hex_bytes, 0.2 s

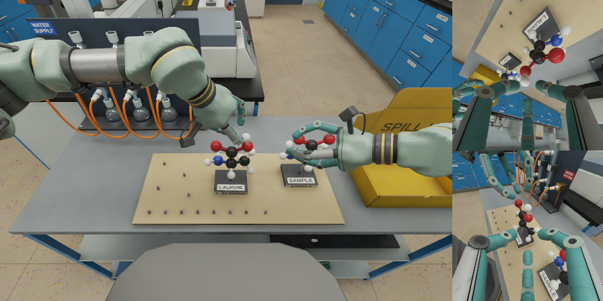R 168 371 338, -78 45 43, 61 38 70, 41, tips 0 -28 146, 25 14 147, -24 14 146. L 20 354 382, 42 86 29, -90 36 26, 32, tips 0 24 146, 20 -12 146, -21 -12 147. Base. Head 0 48. Camera 1392, 0 75 67, 100 0 0

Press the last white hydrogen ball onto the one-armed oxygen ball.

800800800800800800B648008008008008008008008008008A190D6B3800800800C5580080080080E7FE804800800800800800800800800
